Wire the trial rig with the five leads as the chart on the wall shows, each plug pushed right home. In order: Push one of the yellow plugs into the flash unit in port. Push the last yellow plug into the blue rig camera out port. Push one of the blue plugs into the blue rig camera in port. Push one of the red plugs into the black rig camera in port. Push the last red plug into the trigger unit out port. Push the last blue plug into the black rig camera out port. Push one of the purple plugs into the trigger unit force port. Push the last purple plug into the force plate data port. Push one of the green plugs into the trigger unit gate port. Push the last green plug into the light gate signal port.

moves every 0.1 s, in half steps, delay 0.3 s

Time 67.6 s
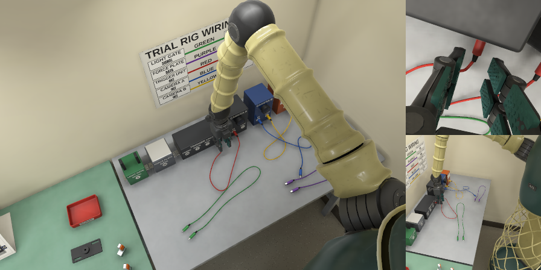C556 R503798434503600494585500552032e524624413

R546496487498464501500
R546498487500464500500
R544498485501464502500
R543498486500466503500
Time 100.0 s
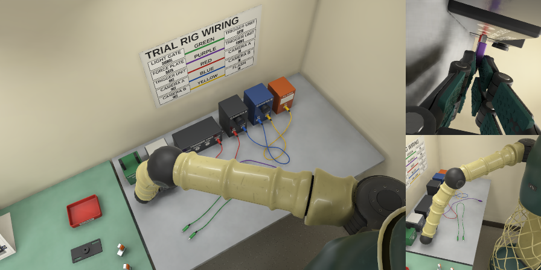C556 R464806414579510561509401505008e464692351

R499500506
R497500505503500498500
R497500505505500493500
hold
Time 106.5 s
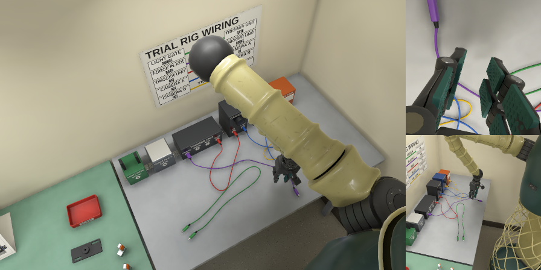C556 R562795391495600506401495491029e500638401

R534520491480474491500
R525522490484480492500
R515524493489486493500
R506518495493492495500
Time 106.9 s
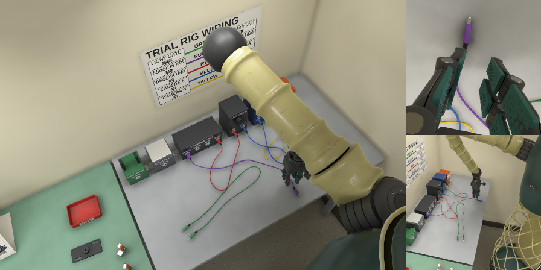C556 R571799389502599489404499471029e507640408

R499508498
hold
hold
R505516496500506500488
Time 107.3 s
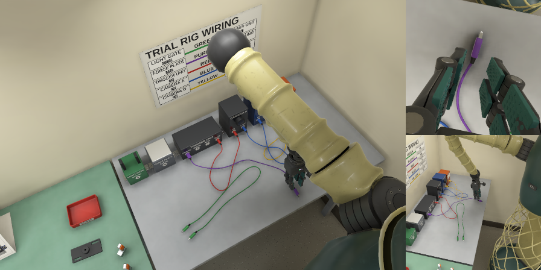C556 R573803389507598484407500465029e508643410

R509532495500510500500
R510534497500508500500e516536520
R503528498e510530513
R502520496500502500500e498524504
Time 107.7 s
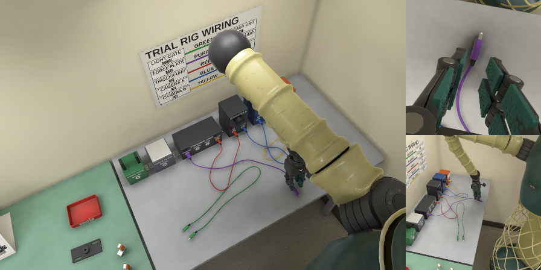C556 R575806388506598484405501468017e509647412

R501512494
hold
hold
hold
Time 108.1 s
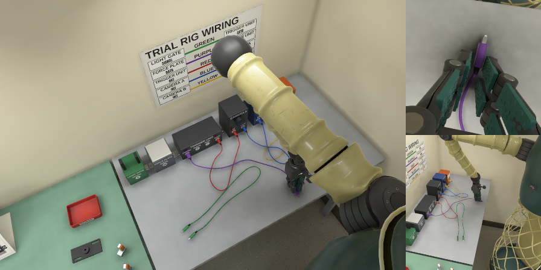C556 R575811387506598483405500470017e510652413

hold
R500500497500500500491
R500500497500500500491
R502500499500500500484
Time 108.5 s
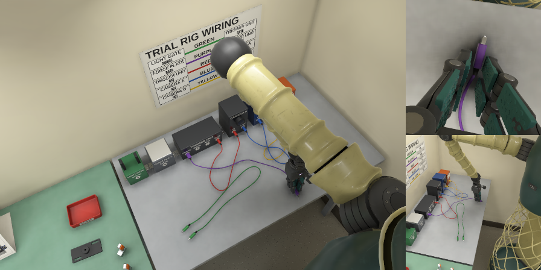C556 R575811387505599484404500470017e510653413

R500498500
R499494498
R496470498501502502500
R490446500504506502500
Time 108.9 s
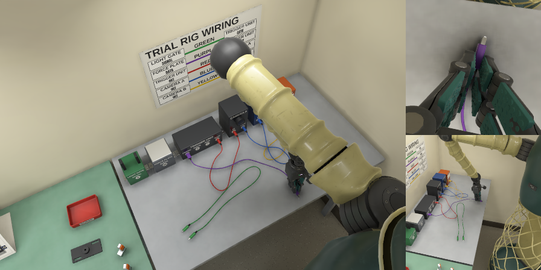C556 R575811387505599484404500471008e510653413

R474436500511514504500
R460440498518524506500e476438463
R449458500522528508500e468458459
R444476501522528508500
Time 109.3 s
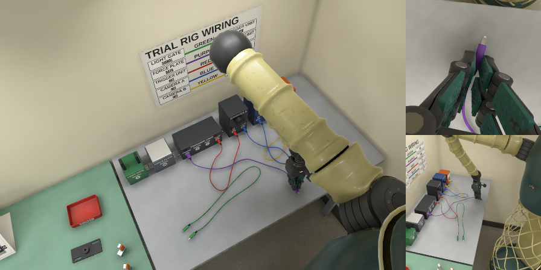C556 R572801387502599487403499476008e509642410

R443488502520528509500
R443492502522528511500
R442496501523528510500
R442498501522528508500
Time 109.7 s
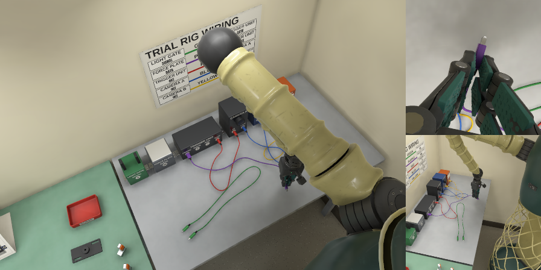C556 R560795388495600504400495497008e500636400

R442500501522528508500e453504451
R442500501520526509500e455506447
R442500501522526511500e450508440
R440498502523528510500e450506435
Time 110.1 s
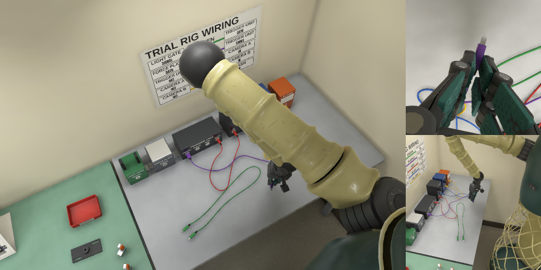C556 R547794388492597522402488518008e489637389

R442498501522528508500e452504431
R442498501522528508500e456508425
R442498501522528508500
R442498501520528509500
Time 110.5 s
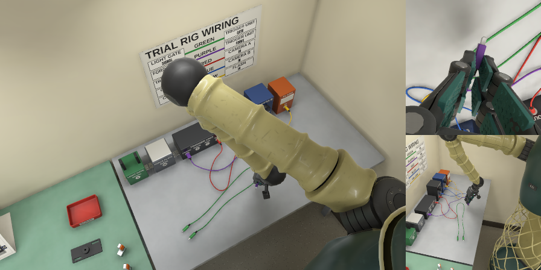C556 R534794389492592539409477535008e479638375

R440498502522528508500
R442498501522526508500e463510409
R442500501522528508500e467508411
R443500502522528508500e470510408
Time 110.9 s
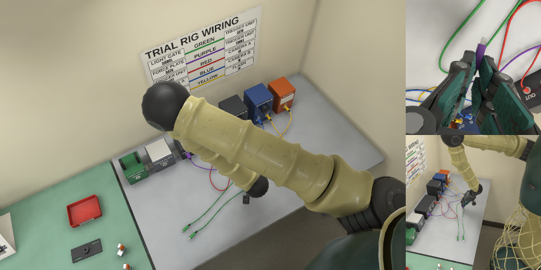C556 R523794389495585553419466547008e471638362

R442498501522528508500e474510406
R442498501522528508500e482506433
R442498501522528508500e491504463
R443500502520526509500e498504491
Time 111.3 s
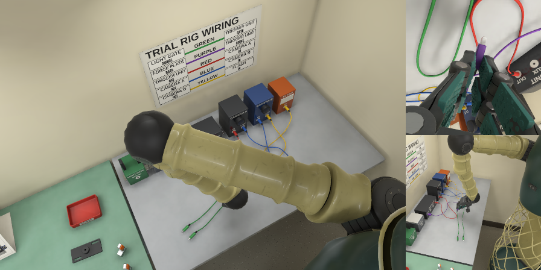C556 R510794390503574567433452556008e464640342

R443500502522528511500e501504507
R444498501522528508500e498512501
R443498499522528508500
R443498499522528508500
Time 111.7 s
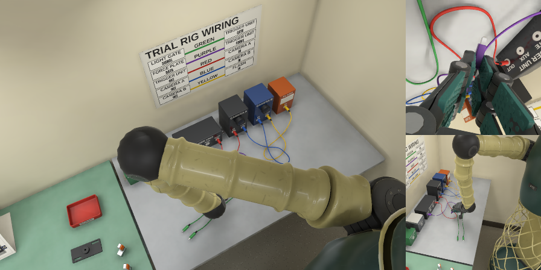C556 R495793390515562577452436560008e461641333

R442498501522528508500
R444498501520526509500
R444500501520526509500
R443498499523528510500
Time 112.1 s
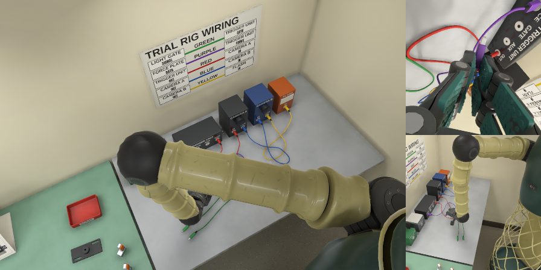C556 R482793390529550582469424557008e460645332

R442498501523528510500
R443500499522526508500
R443500499522526508500e493544498
R443500499520528509500e493548498
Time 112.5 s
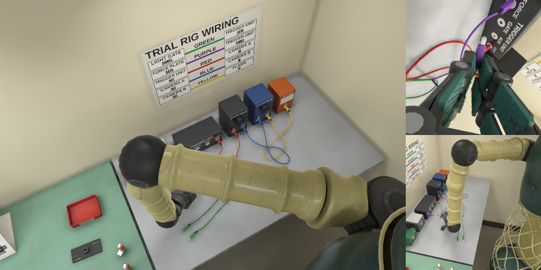C556 R469793390544539581487414549008e459651333

R443502502520528509500
R447506504522526508500
R449514507522526508500
R452522510522526508500
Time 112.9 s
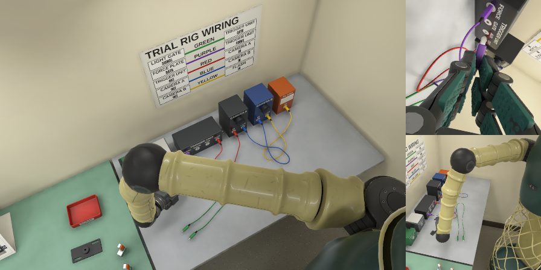C556 R457793390559530575502407536008e458661334

R460530514522524508500
R471536518519522508500
R482536519512516506500
R492530516508510504500
